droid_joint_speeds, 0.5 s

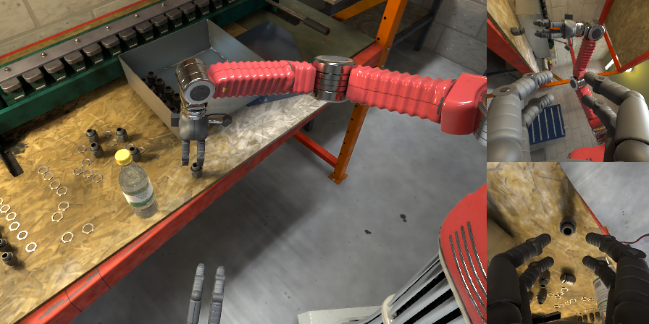R joints 69 45 -53 69 -116 95 104, 633 -417 108, 15 -2 -99, -3 100 -2, 45, tips 19 -30 146, 18 32 147, -18 29 146, -18 -29 146. L joints 48 -5 -7 43 -78 92 -98, 587 -65 155, -17 -97 17, -12 19 97, 40, tips 19 28 146, 18 -28 146, -18 -28 146, -18 28 146. Torso joints 548. Camera 532 183 816, -3 -62 -79, -100 7 -1

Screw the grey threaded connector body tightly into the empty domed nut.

[-0.05, 0.13, 0.01, 0.34, -0.06, -0.01, 0.18, 0.66, 0.000, 0.000, 0.000, 0.000, 0.000, 0.000, 0.000, 0.000, 0.000, 0.000, 0.000, 0.000, 0.00, 0.00, 0.00, 0.01, 0.00, 0.00, 0.00, 0.69, 0.000, 0.000, 0.000, 0.000, 0.000, 0.000, 0.000, 0.000, 0.000, 0.000, 0.000, 0.000, 0.000]
